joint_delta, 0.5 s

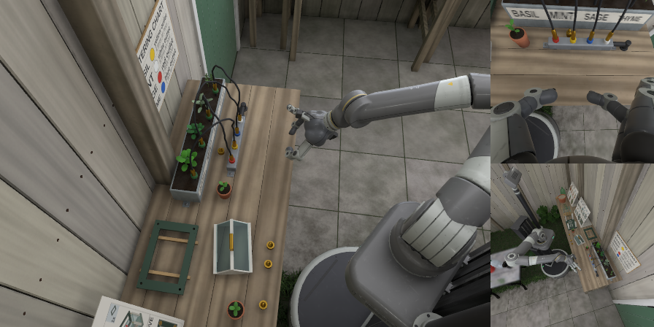R joints 94 71 76 133 97 -32 -73, 542 -105 116, 55 32 -77, 52 -86 2, 50, tips 0 -38 159, 30 121 160, 0 35 161, -30 125 157. Torso joints 796. Base. Camera 164 471 1150, 36 -35 -87, -73 -68 -3

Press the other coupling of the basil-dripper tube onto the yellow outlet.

done
